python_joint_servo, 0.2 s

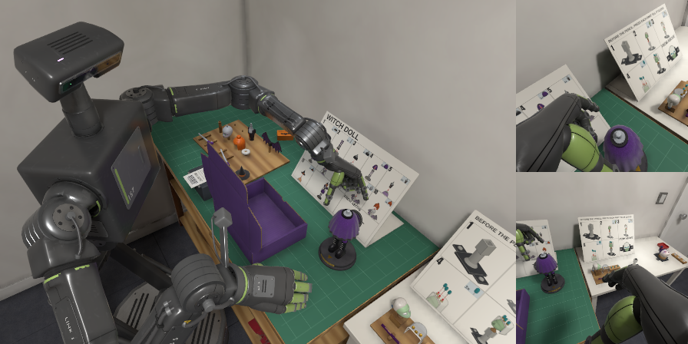R joints 42 46 -6 117 69 -94 47, 473 -235 348, 1 51 -86, 100 0 1, 96, tips 15 -12 123, 21 106 124, 4 106 125, -13 107 122, -28 104 102. L joints 87 30 -89 79 59 -58 80, 658 96 243, 9 -36 -93, -96 -27 1, 72, tips 15 12 123, 15 -106 124, 6 -44 74, -10 -41 66, -21 -39 61. Torso joints 458. Base. Camera 485 -584 954, -9 73 -68, 99 11 -1
right.servo_j([0.734, 0.806, -0.102, 2.039, 1.212, -1.645, 0.818])
right.gripper.move(0.096)
right.move_thumb(0.015, -0.012, 0.123)
right.move_index(0.021, 0.106, 0.124)
right.move_middle(0.004, 0.106, 0.125)
right.move_ring(-0.013, 0.107, 0.122)
right.move_little(-0.028, 0.104, 0.102)
left.servo_j([1.526, 0.519, -1.548, 1.370, 1.028, -1.014, 1.399])
left.gripper.move(0.072)
left.move_thumb(0.015, 0.012, 0.123)
left.move_index(0.015, -0.106, 0.124)
left.move_middle(0.006, -0.044, 0.074)
left.move_ring(-0.010, -0.041, 0.066)
left.move_little(-0.021, -0.039, 0.061)
torso.move(0.458)
base.move(0.000, 0.000, 0.000)

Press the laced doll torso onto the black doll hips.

right.servo_j([0.734, 0.806, -0.103, 2.041, 1.212, -1.645, 0.820])
left.servo_j([1.517, 0.584, -1.545, 1.443, 0.993, -1.026, 1.447])
left.gripper.move(0.047)
left.move_thumb(0.015, -0.005, 0.125)
left.move_index(0.015, -0.088, 0.125)
left.move_little(-0.021, -0.039, 0.060)
